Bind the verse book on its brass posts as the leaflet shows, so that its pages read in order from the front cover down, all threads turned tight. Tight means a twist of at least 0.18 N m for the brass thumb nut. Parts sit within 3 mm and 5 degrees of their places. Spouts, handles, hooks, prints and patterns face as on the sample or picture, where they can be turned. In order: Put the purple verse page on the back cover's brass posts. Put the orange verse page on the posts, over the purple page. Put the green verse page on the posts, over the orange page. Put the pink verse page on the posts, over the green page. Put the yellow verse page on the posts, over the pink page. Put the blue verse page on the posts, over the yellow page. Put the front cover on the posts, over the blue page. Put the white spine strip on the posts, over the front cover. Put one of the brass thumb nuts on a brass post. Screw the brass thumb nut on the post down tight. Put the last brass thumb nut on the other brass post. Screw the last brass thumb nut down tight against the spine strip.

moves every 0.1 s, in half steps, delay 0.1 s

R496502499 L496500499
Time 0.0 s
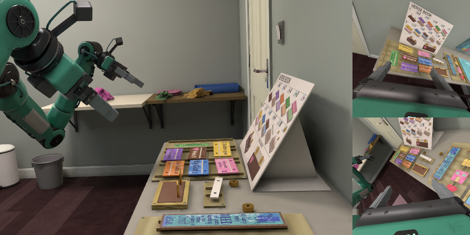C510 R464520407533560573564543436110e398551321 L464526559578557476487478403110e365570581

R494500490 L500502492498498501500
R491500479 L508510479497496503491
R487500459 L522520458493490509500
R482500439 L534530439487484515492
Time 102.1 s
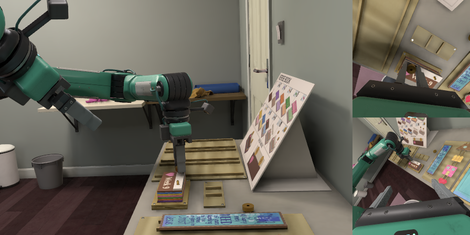C510 R460520392533560572564542435110e389552312 L498577468500600500511500401025e447525550

L498504501502624499500
L498504501501622498500
L498504501502622501500
L498504501502624501500
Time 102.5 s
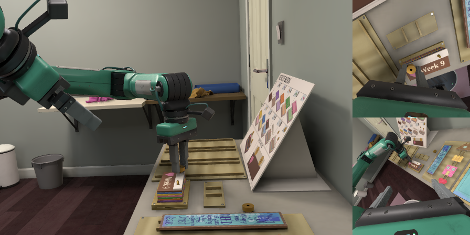C510 R460520392533560572564542436110e389552312 L498577468500600499422500438025e448522550

L498504501502624501500
L498504501501622498500e512494479
L498504501501622498500
L498504501502622499500
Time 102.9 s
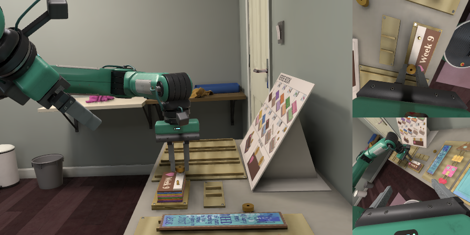C510 R460520392533560572564542436110e389552312 L498577468500600500403500523025e448520551

L498504501502622501500
L498504499502624501500
L498504499500624500500
L498504499500622500500
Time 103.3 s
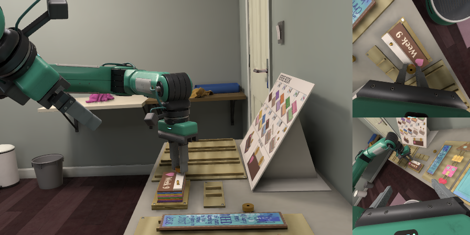C510 R460520392533560572564542435110e389552312 L498577468500600500457500590025e448519551

L498504501501622498500
L498504501501624498500
L498504499502622499500
L498504499502614501510
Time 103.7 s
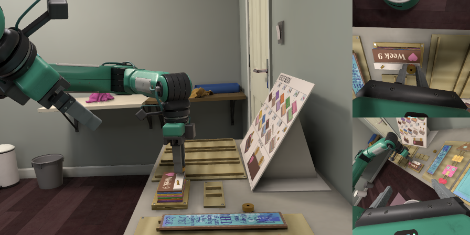C510 R460520392533560572564542435110e389552312 L498578468500600499544501590025e448518551

L498502499502574501509
L498500499
L498498499501506498500
Le513500475
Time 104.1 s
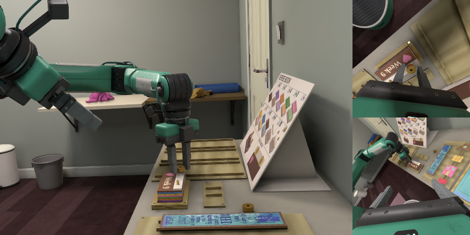C510 R460520392533560572564542435110e389552312 L498578468500600500578500563034e448518551

hold
hold
hold
hold
L496500501500450500500
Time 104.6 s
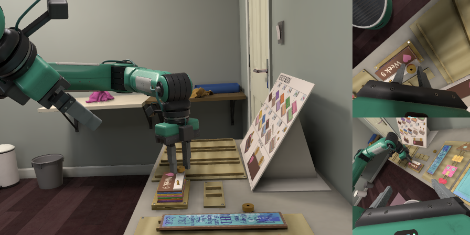C510 R460520392533560572564542435110e389552312 L498578468500600500578500562034e448517551

L496500501500400500500
L498500501498380499500
L498500499498378499500
L498500499498378499500
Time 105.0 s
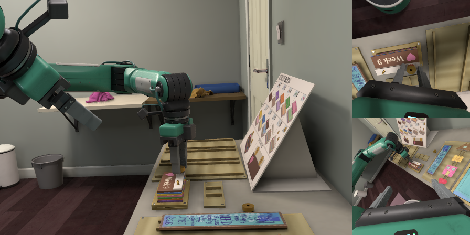C510 R460520392533560572564542435110e389552312 L498578468500600500531500595034e448518551

L496502499500378500500
L496502501500380500500
L496500501500378500500e511512476
L498500501498378499500
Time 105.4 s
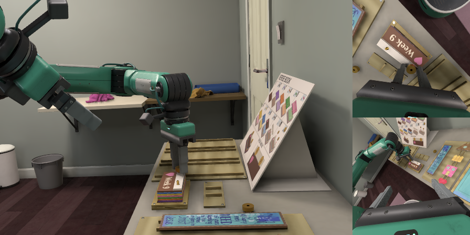C510 R460520392533560572564542435110e389552312 L498578468500600500445500583034e448520551

L498500499498378499500
L498500499500380500500
L498500499500380500500
L496502499500378500500e511510476
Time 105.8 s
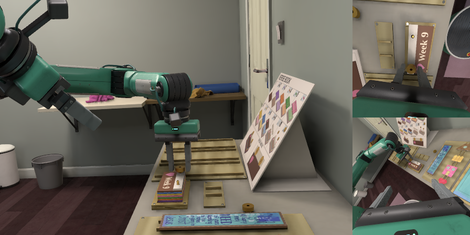C510 R460520392533560572564542435110e389552312 L498578468500600500400500509034e448521550

L496502501498378499500
L498498501499378498500
L498500501500380500500
L496500499500380500500
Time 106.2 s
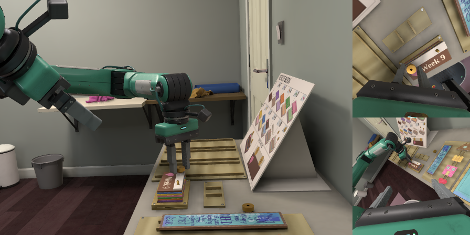C510 R460520392533560572564542435110e389552312 L498578468500600500440500420034e447523551

L496502499500378500500
L496500499500378500500
L498500499500378500500
L498500501500378500500
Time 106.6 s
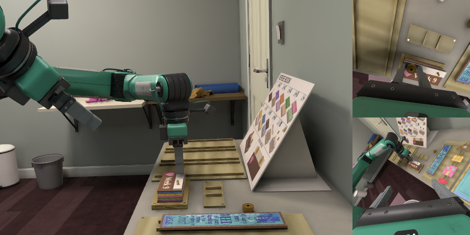C510 R460520392533560572564542435110e389552312 L497578468500600500514500401034e447525550

L498502501498380499500e511512476
L496502501498380499500
L498500499500380500500
L498500499500378500500
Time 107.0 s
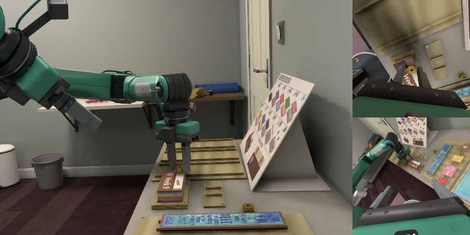C510 R460520392533560572564542435110e389552312 L497578468500600500591500459034e447527550

L498500499500386500485
L496500501500428500500
hold
hold
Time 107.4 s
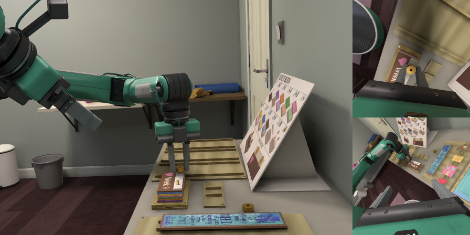C510 R460520392533560572564542435110e389552312 L497578468500600500597500523025e447529550

L498500499500508500500
L498502499500550500500
L498504499500594500500
L498504501500616500500
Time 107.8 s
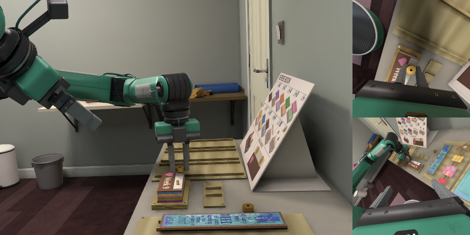C510 R460520392533560572564542435110e389552312 L497578468500600500600500508025e447528550

L498504501500620500500
L496504501502622499500e512492479
L496504501502622499500
L496504501502622501500
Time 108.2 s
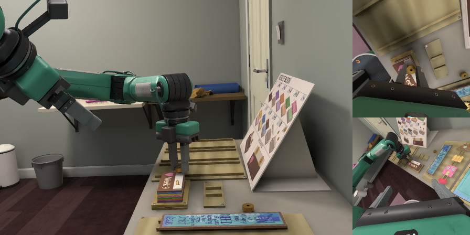C510 R460520392533560573564542436110e389552312 L497578468500600500562500421025e447525550

L496504501500622500500
L498504501502622501500
L498504501502620501500
L498504501502620501500
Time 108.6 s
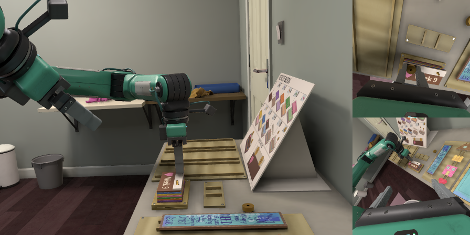C510 R460520392533560572564542435110e389552312 L497578468500600500488500401025e447524551

L498504501502622501500
L498504501502622501500
L498504501502622499500
L498504501502622499500e512494479
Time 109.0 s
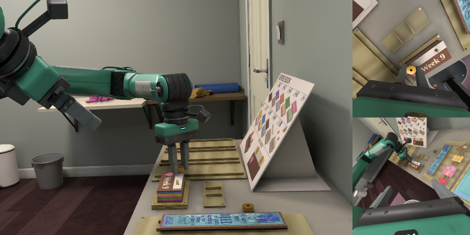C510 R460520392533560572564542435110e389552312 L497578468500600500410500457025e447522551

L498504501502622501500
L499504502500622500500
L499504502501622498500
L498504501501620498500
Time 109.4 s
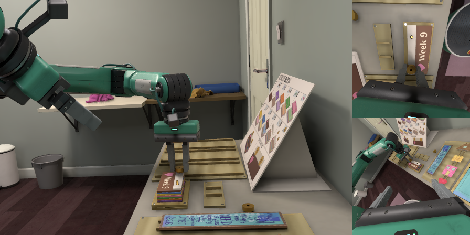C510 R460520392533560572564542436110e389552312 L497578468500600500410500545025e448520551

L498504501502620501500
L498504501502622501500
L498504501501622498500
L498504499501622498500
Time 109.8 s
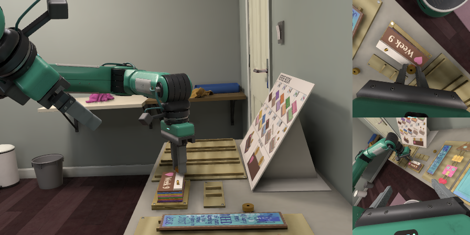C510 R460520392533560572564542436110e389552312 L497578468500600500479500598025e448519551

L498504499502620501500
L498504499502620501500e513498475
L498504499502614499510
L498502499502572499509
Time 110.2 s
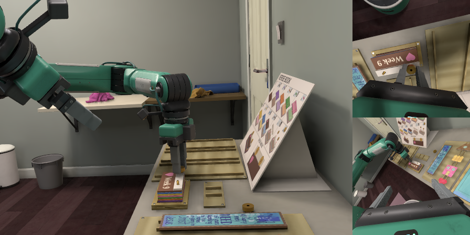C510 R460520392533560572564542436110e389552312 L497578468500600499554501584025e448518551

L498500499502526501500
hold
hold
hold
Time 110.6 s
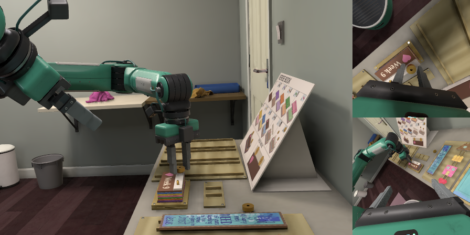C510 R460520392533560572564542435110e389552312 L498578468500600500578500563034e448517551

hold
hold
L498500501500450500500
L496500501498400499500
L496500501498382499500
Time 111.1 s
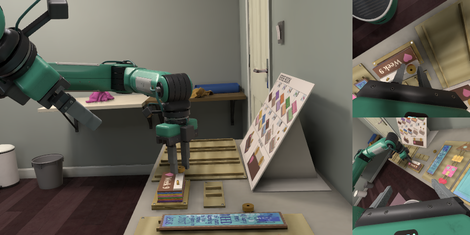C510 R460520392533560572564542435110e389552312 L497578468500600500551500586034e448518551

L498500499500380500500
L498500499500378500500
L496502499500378500500e514508473
L496500501498380499500
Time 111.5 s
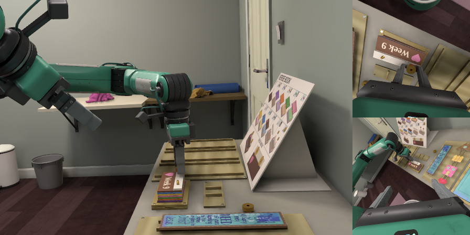C510 R460520392533560572564542435110e389552312 L497578468500600500464500593034e448519551

L498498499499380498500
L498500501500378500500
L498502499500378500500
L498502499498378499500
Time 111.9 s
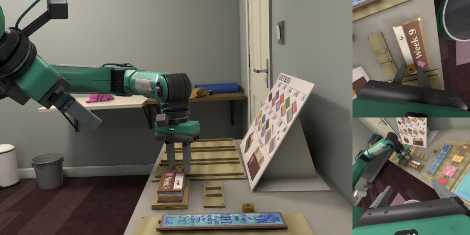C510 R460520392533560572564542435110e389552312 L497578468500600500405500531034e448520551

L496500499498380499500
L496500501500380500500
L498500501500380500500
L498500499500378500500
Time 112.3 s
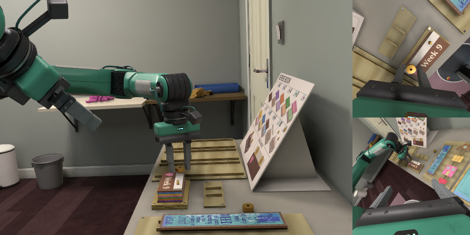C510 R460520392533560572564542435110e389552312 L497578468500600500417500445034e447522551

L498500499498378499500e511512476
L496500499501378498500
L496500501500380500500
L496500499500380500500
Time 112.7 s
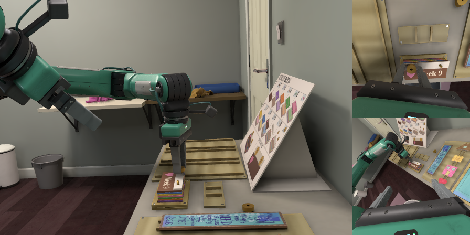C510 R460520392533560572564542435110e389552312 L497578468500600500480500402034e447523551

L498502501500378500500
L498500499500378500500
L498500499498378499500e511512474
L498500499499380498500
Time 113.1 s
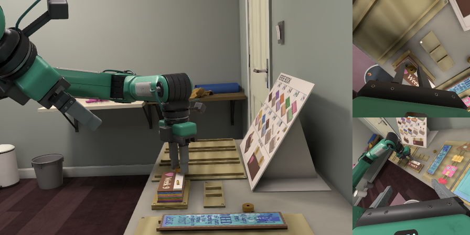C510 R460520392533560572564542435110e389552312 L497578468500600500573500431034e447526550

L498500501500380500500
L496500501500378500500
L498500499500386500485
L498502499500428500500
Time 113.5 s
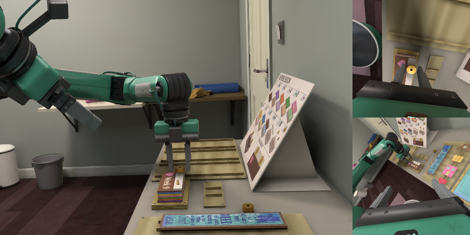C510 R460520392533560572564542435110e389552312 L497577468500600500600500502034e447527550

L498502501500474500500
hold
L498502501500508500500
L498502499500550500500
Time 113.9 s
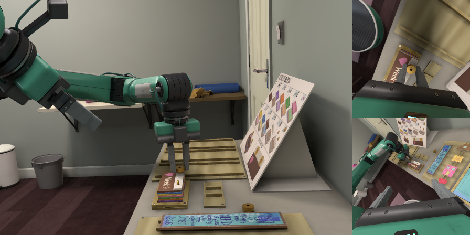C510 R460520392533560572564542435110e389552312 L497578468500600500597500523025e447528550

L498504499500596500500
L496504499500618500500
L496504501500620500500
L496504501500622500500e512492480
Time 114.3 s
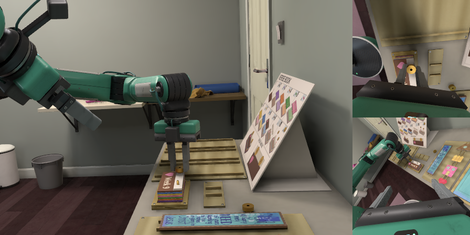C510 R460520392533560572564542435110e389552312 L498578468500600500584500446025e447527550

L496504501502622501500
L496504501502622501500
L496504499502622501500
L496504501502620501500
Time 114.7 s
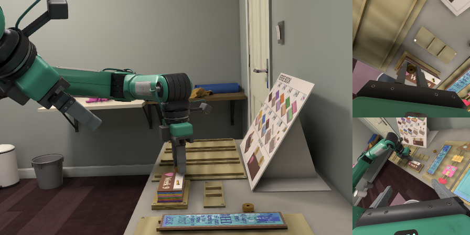C510 R460520392533560572564542435110e389552312 L498578468500600500510500401025e447524550

L498504501502622501500
L498504501502622501500
L498504501502622501500
L498504501502622499500
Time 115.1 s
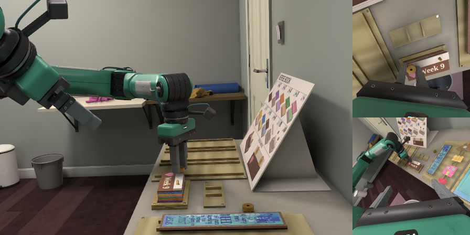C510 R460520392533560572564542435110e389552312 L497578468500600500429500430025e447523551

L498504501501622498500
L498504501502620501500e512494479
L498504501502620501500
L498504501502622499500
